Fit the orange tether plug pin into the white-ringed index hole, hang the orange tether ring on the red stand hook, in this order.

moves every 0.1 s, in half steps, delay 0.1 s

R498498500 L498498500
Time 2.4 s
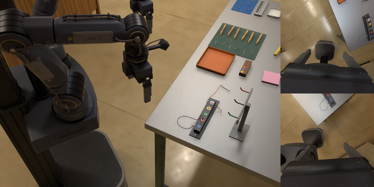C548 R492686422500600500544500410110e416617411 L496692519500600500545500411110e420621537

R498504502 L496504499
R496516501e500516500 L496516501e500516500
R496530499e498534500 L496532501e500534500
R496544499e498546500 L498544502e500546500
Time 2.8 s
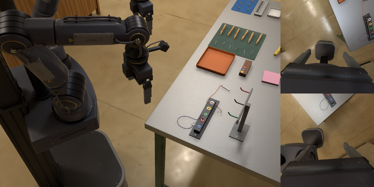C548 R492689423500600500544500410110e416618411 L495695519500600500545500410110e421622537

R498556500e500546500 L498554500e502548500
R498550502e500544500 L498550500e502546500
R498544502e500544500 L498546500e500544500
R498540502e498544500 L498542502e500544500
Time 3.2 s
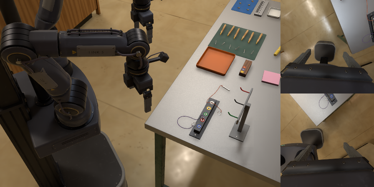C548 R493699422500600500544500410110e416628411 L496705519500600500545500410110e421632537

R496542499e498546500 L496542501e500544500
R498540500e498544500 L498540500e498544500
R496540499e498546500 L498540500e498544500
R498530502e498544500 L498530500e498544500
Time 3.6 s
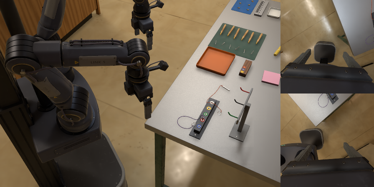C548 R492708422500600500544500410110e416637411 L496715519500600500545500410110e421641537

R498514502
hold
hold
R496500499 L496502501
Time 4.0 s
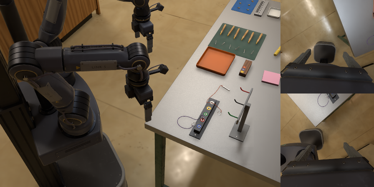C548 R493711423500600500544500410110e416642411 L496717519500600500545500410110e420646537

hold
R498500502500500500460 L495500503
R507502509498494500460 L488500514
R519508517494488501460 L477500529
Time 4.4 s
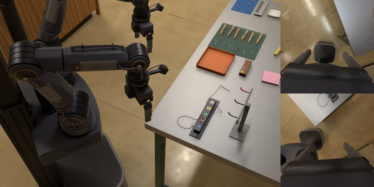C548 R493711423500600500545500411110e416642411 L495717520500600500545500410110e420646537

R538514531489480502460 L463498551
R550520541486474502460 L451498565
R559522548484468501460 L445498572
R563524551484466501460 L443500574
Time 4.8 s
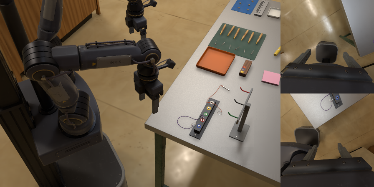C548 R500714428499600493556495417070e427642410 L489717528500600500545500410110e413644542

R564526551483466503460 L445500574
R564526553483466503460 L445498574
R564526553482466501474 L443498574
R564526551482466501500 L446498570
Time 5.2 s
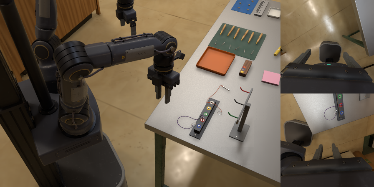C548 R515720440499598479576487437030e449643411 L477717546500600500545500410110e402642548

R564526551484466501500 L456500556
R564526551483464503500 L469500539
R564526551484464501500 L483500519
R564524551482466501500 L493498507
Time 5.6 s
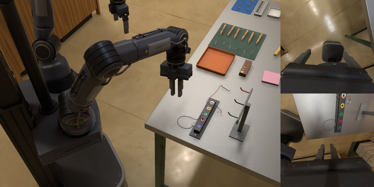C548 R529725451504594467590482459018e468649417 L469718556500600500545500410110e393642551

R564524551482466501500
R564526551481466503500
R564526551483466503500
R566526552484464501500e557552558
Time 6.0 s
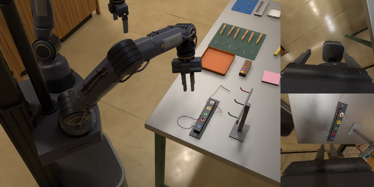C548 R543731461511590457597481484018e483657429 L469718556500600500545500410110e392642551

R566524552484464501500
R564524551484464501500
R565524549484466501500 L498498500
R566526552482466501500
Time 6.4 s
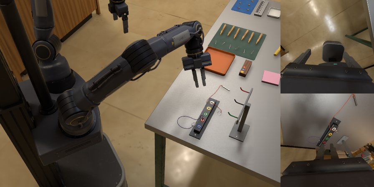C548 R556736472520585451598483511018e494667441 L469717556500600500545500410110e392642551

R566526552482464501500
R564524551484464501500
R566524552483464503500
R565524549484466501500
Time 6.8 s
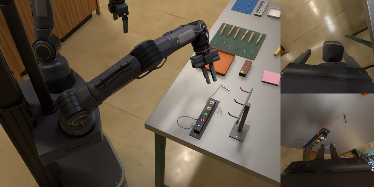C548 R570742483531579447592488536018e499679455 L469717556500600500545500410110e392642551

R567528550482464501500
R563530547484466501500
R555538537486470502500
R542546527490476500500
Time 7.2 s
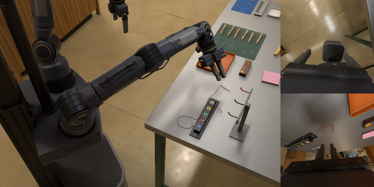C548 R582747492541574446583495556018e502694470 L469717556500600500545500410110e392642551

R530546517492482499500
R519538509496488499500
R510520504498494500500
R502508500
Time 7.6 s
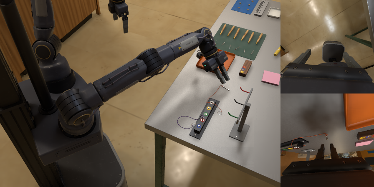C548 R589757496547571447574500567018e502705476 L469717556500600500545500410110e392642551

hold
hold
hold
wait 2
R497496495 L496498497
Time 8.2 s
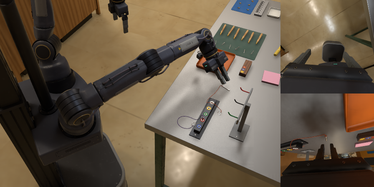C548 R589758496548571447574500567018e502707477 L469718556500600500545500410110e392642551

hold
R497496495
hold
hold
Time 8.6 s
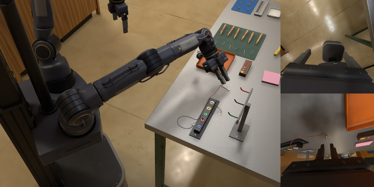C548 R589757496548571447574500567018e502706476 L468717556500600500545500410110e392642551

R498514498
R498530498
R497534495
R499526496
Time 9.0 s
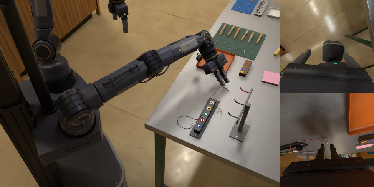C548 R589761496547571447574500567018e502707476 L468717556500600500545500410110e392642551

R498518498
R498516500
hold
hold
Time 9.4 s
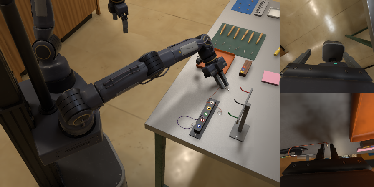C548 R589765496548570447574500567018e503709476 L468717556500600500545500410110e392642551

hold
R498502498500498500482
hold
hold
hold
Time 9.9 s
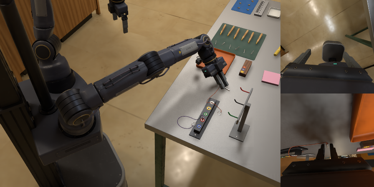C548 R589765496548570447574500567009e503708476 L468717556500600500545500410110e392642551

hold
hold
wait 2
R498490498504504499500
R498474498507508495500
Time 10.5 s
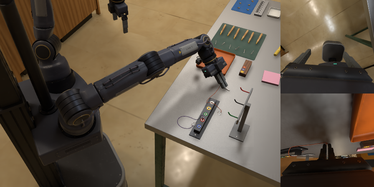C548 R589765496548570447574500567005e503708476 L468717556500600500545500410110e392642551

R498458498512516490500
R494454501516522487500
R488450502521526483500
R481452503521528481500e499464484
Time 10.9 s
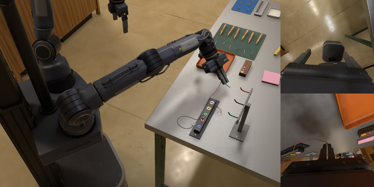C548 R589757496547572448581488557005e502705475 L468717556500600500545500410110e392642551

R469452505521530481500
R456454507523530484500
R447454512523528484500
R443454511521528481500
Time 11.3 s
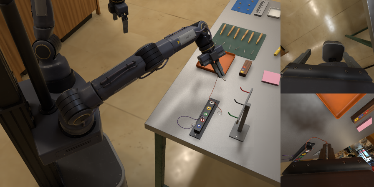C548 R582748497546574451588469536005e501695471 L468717556500600500545500410110e392641551

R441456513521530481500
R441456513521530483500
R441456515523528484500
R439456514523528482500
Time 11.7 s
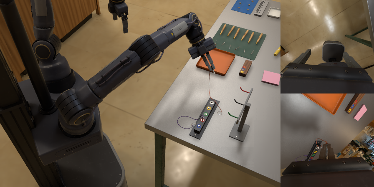C548 R570739500546575452588453512005e497682467 L468717556500600500545500410110e392642551

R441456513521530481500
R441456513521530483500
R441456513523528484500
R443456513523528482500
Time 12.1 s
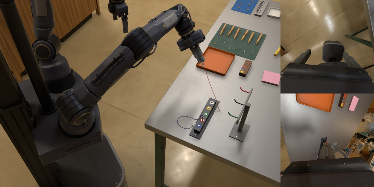C548 R558730503547576455581442486005e492672464 L468717556500600500545500410110e392642551

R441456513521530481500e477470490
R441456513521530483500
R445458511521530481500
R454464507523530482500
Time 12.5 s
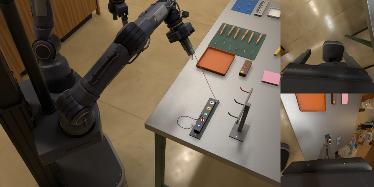C548 R548722506548577457569437465005e487665461 L468717556500600500545500410110e392641551

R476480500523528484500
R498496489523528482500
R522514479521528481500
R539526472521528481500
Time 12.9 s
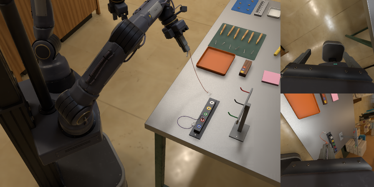C548 R543718506550577460548437439005e483661459 L468717556500600500545500410110e392641551

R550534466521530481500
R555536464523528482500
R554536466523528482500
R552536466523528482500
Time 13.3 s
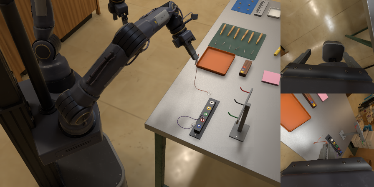C548 R554725500552576461526443422005e486662456 L468717556500600500545500410110e392641551

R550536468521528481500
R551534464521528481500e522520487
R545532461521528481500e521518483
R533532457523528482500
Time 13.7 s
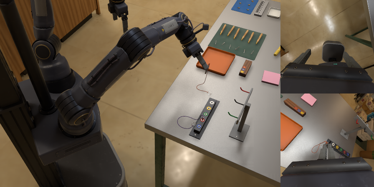C548 R565733492554575462502454411005e489665454 L468717556500600500545500410110e392642551

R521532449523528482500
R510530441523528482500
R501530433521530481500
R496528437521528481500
